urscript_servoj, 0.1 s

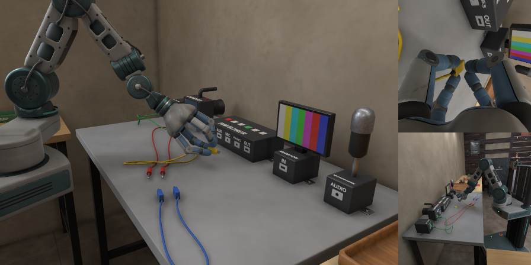R joints -40 85 23 130 15 -23 62, 474 -302 72, 35 -70 -62, -43 -71 56, 18, tips 0 -24 157, 14 0 153, 0 13 153, -24 0 158. Torso joints 531. Base. Camera -237 -788 391, 76 57 -31, 60 -80 0
servoj([-0.6952, 1.4891, 0.4010, 2.2680, 0.2634, -0.3968, 1.0802])
rq_move(227)
set_thumb([0.000, -0.024, 0.157])
set_index([0.014, 0.000, 0.153])
set_middle([0.000, 0.013, 0.153])
set_ring([-0.024, 0.000, 0.158])
set_torso([0.531])
set_base([0.000, 0.000, 0.0000])

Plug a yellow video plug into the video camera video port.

servoj([-0.7648, 1.4700, 0.3181, 2.3147, 0.2723, -0.3865, 1.0716])
rq_move(251)
set_thumb([0.000, -0.016, 0.154])
set_index([0.014, 0.000, 0.152])
set_middle([0.000, 0.013, 0.152])
set_ring([-0.011, 0.000, 0.151])
set_base([0.000, 0.000, -0.0001])
